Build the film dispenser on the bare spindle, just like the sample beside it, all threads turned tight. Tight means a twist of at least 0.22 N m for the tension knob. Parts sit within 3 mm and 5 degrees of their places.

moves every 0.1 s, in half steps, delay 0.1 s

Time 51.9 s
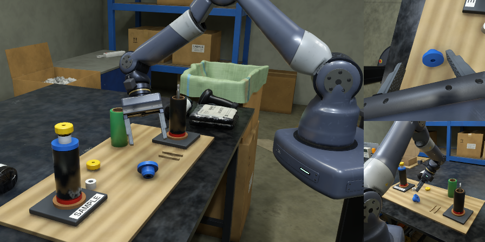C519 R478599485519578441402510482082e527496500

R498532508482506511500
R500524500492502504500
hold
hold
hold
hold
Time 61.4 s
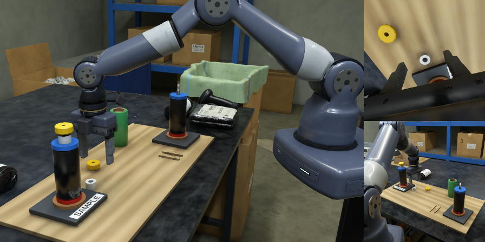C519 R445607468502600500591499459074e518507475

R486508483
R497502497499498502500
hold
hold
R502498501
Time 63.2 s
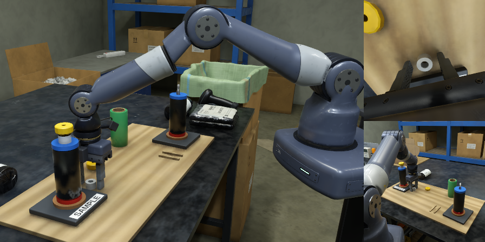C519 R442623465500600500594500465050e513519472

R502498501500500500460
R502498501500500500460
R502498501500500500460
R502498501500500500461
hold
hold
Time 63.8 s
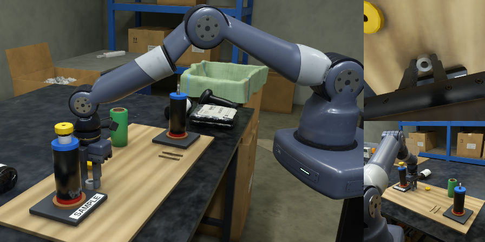C519 R442623465500600500594500465027e513519472

R502494501
R503476503
R508456509
R520436529499498497500
R536426551500496494500
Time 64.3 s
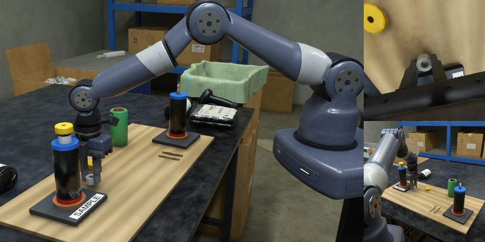C519 R443618466500600500594500465026e515516472

R549430570501496492500
R559438584499496491500
R564442590499496491500
R564444590498498493500
R562444589499498496500
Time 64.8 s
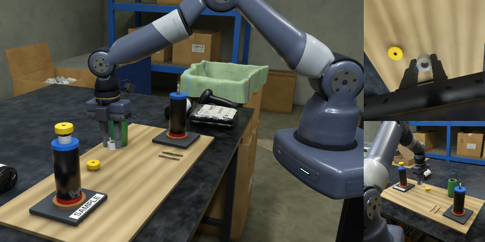C519 R456600485507600499595494468026e524498483

R559444590499498497500
R560446588499500497500
R560446588
R560444588497500501500
R559444590
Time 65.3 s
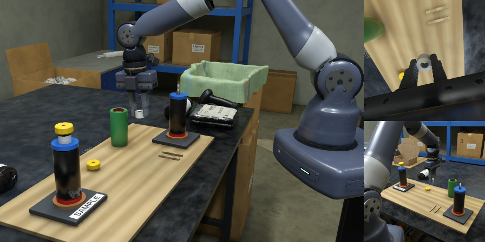C519 R472585510509600498595491469026e537483495

R559444590501502504500
R558446588503504505500
R558444588503504505500
R558446590503504505500
R553454584502504507500
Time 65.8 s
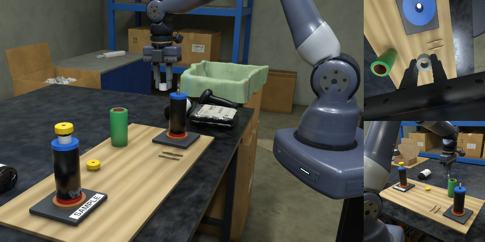C519 R488570535505600498594495467026e553473503

R546468573504502508500
R531498548
R514520521
R505520506
R502508501502502501500
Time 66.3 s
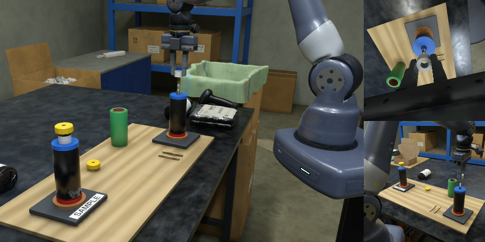C519 R498566551500600500594500465026e560471508

hold
R501498498500500500500
R501500498
R501514498
R501528498
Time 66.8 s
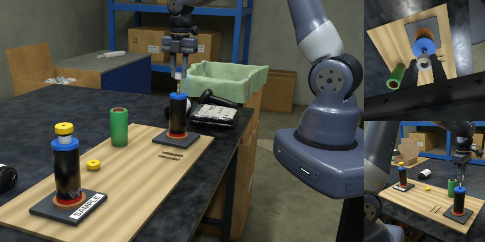C519 R499567551500600500594500465026e560471508

R500534500
R500530500
R502530501
R503530499
R503528499
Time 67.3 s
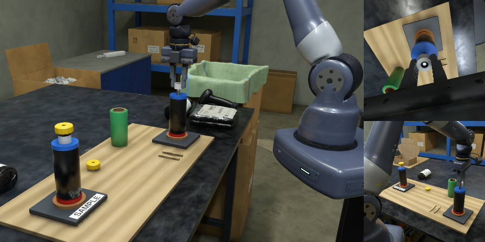C519 R498576551500600500594500465026e557473510

R501524498
R500514500
hold
hold
R503498499500500500518
hold
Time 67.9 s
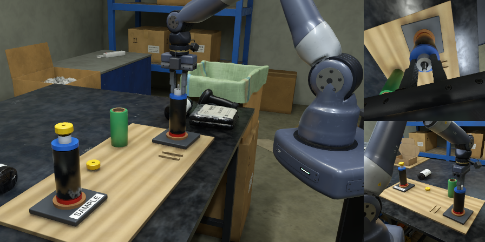C519 R498581551500600500594500465026e555475511

hold
hold
hold
hold
R499478497500500500516
R492456491500498500500
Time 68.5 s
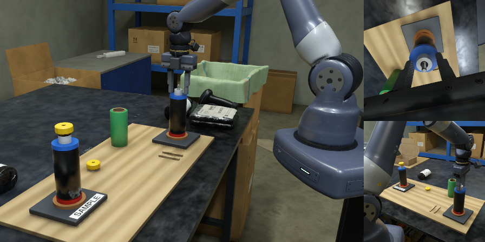C519 R499581551500600500594500465044e555475511

R472452470499492497500
R448466446495488494500
R434504431495486494500
R427538426497484495500
R424554423497484495500
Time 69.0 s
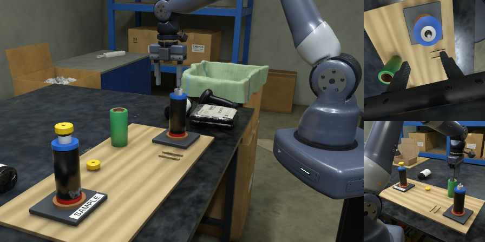C519 R489573541503600498596496472060e552475506

R424554423499486496500
R426554424499486497500
R424554421500486500500
R424554423501488503500
R423554425501488504500
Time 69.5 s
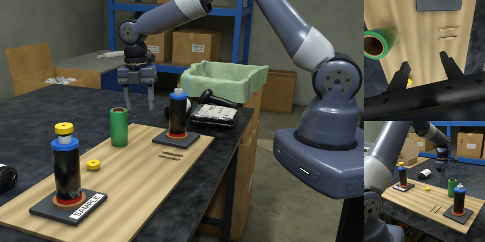C519 R467588519508600498599492486060e533489500

R423556425501488504500
R423554425500490506500
R428550429499492508500
R436544438501494509500
R452534453502496507500
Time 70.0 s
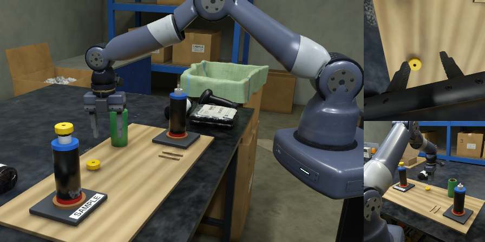C519 R446603499504600500600496496060e519507490

R468522469500496506500
R485508487
hold
hold
hold
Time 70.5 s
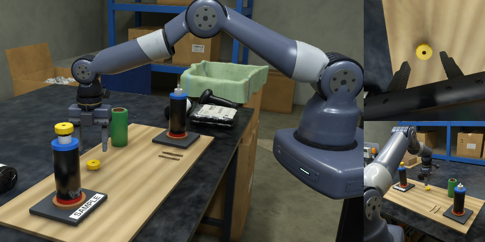C519 R438609491500600500600500499060e515515486

hold
hold
R501498503
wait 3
R502516501500494500500
R502534501500486500500
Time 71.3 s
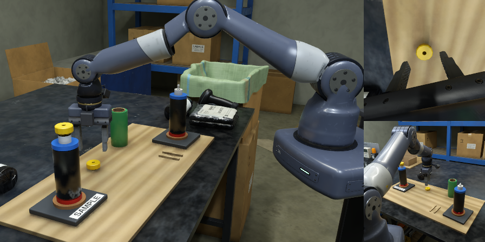C519 R438609491500600500600500499060e515515486

R502546501500486500500
R502548501499488502500
R503542499
R502530501500498500500
R502514501
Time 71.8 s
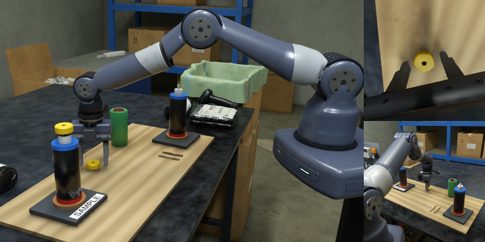C519 R438621491500600500600500509060e512521486

R502504501
hold
hold
R502498501500500500460
R502498501500500500460
R502498501500500500460
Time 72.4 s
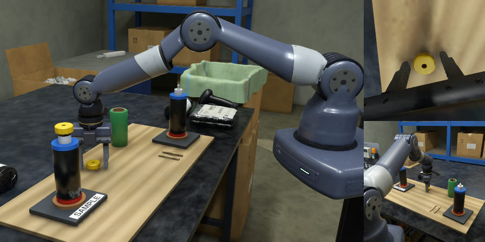C519 R438622491500600500600500510060e512523487

R503498499500500500460
R501498498500500500460
R500498500
R502494501
R505474504
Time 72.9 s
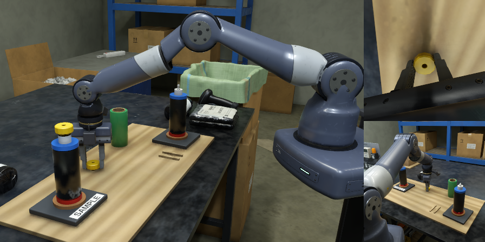C519 R438622491500600500600500510038e512523486

R512448510500496500500
R531426529499490496500
R552416548498484493500
R568420564496478492500
R579426574496474492500
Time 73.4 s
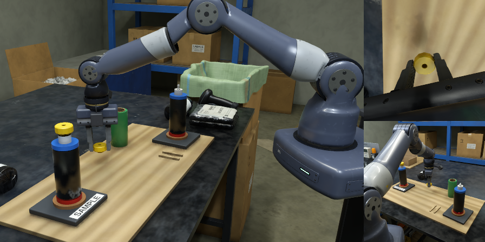C519 R444608497503600500599497517038e517510490

R582428579497474495500
R580430578497476497500
R581430576497476497500
R582430579496476499500
R580432578497478501500
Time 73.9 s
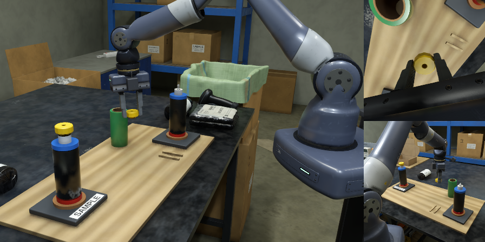C519 R466588519507600498592495540038e533489500

R580430580499478504500
R580430578501480504500
R578432577501480504500
R576436577502482507500
R570448570504484508500
